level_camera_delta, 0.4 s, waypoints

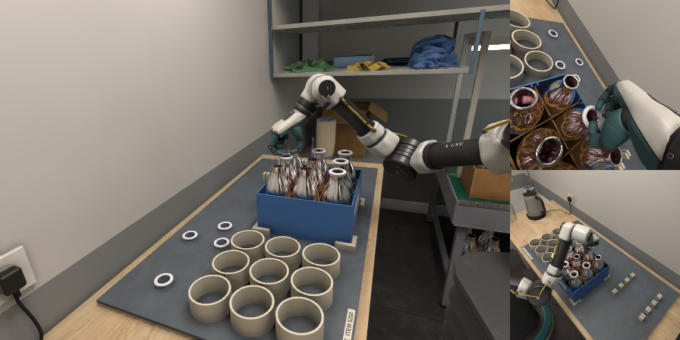R 78 299 883, 0 100 0, -99 0 -12, 12, tips 17 28 106, 17 65 108, 6 43 74, -10 40 66, -21 39 60. Base. Camera 1409, -2 36 93, 100 5 0

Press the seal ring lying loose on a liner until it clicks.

R500518500500500500501t500501500i500501500m499500500r500500500l500500499 B500500500
